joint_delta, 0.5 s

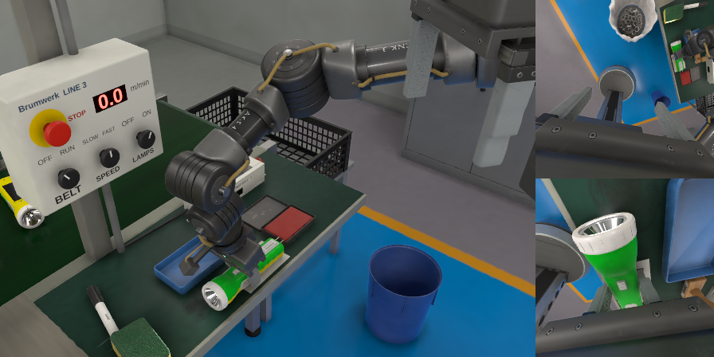R joints 76 29 -105 67 -84 -2 94, 513 -354 19, -24 -19 -95, 60 -80 1, 41. L joints 160 -4 -120 97 -37 64 -156, 386 -26 528, 0 0 -100, 0 -100 0, 110. Torso joints 739. Camera 626 302 731, -19 -79 -59, -97 23 0

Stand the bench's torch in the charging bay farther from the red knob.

R595630448744622478622490
